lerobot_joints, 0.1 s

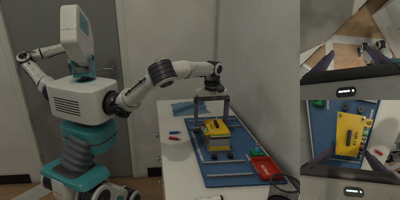R joints 24 132 -36 101 -53 79 133, 267 -568 91, 0 0 -100, -53 85 0, 122. L joints -12 117 39 114 -55 100 -141, 334 338 157, 0 0 -100, 0 -100 0, 128. Torso joints 203. Base. Camera -716 -867 610, 79 50 -37, 52 -85 -6
{"right_j1.pos": 24.5, "right_j2.pos": 131.8, "right_j3.pos": -36.5, "right_j4.pos": 101.2, "right_j5.pos": -53.5, "right_j6.pos": 79.2, "right_j7.pos": 133.4, "right_grip.pos": 95, "left_j1.pos": -11.9, "left_j2.pos": 117.1, "left_j3.pos": 38.9, "left_j4.pos": 114.1, "left_j5.pos": -55.0, "left_j6.pos": 99.8, "left_j7.pos": -140.6, "left_grip.pos": 100, "t1.pos": 203.2, "forward.pos": 0.0, "left.pos": 0.0, "turn_left.pos": 0.0}

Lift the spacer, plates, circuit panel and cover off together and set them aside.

{"right_j1.pos": 24.5, "right_j2.pos": 131.6, "right_j3.pos": -37.0, "right_j4.pos": 101.7, "right_j5.pos": -53.8, "right_j6.pos": 78.4, "right_j7.pos": 133.6, "right_grip.pos": 95, "left_j1.pos": -11.9, "left_j2.pos": 117.1, "left_j3.pos": 38.9, "left_j4.pos": 114.1, "left_j5.pos": -55.1, "left_j6.pos": 99.8, "left_j7.pos": -140.6, "left_grip.pos": 100, "t1.pos": 203.2, "forward.pos": -0.2, "left.pos": 0.0, "turn_left.pos": 0.0}
